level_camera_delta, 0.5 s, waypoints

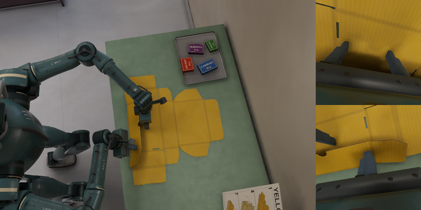R -127 1379 349, 51 86 4, 9 0 -100, 0. L -79 1400 496, 1 100 0, 10 0 -100, 90. Base. Camera 2215, -2 93 37, 100 2 0

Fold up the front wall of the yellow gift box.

R455480490509494519501 L499514500500501501501 B500500500
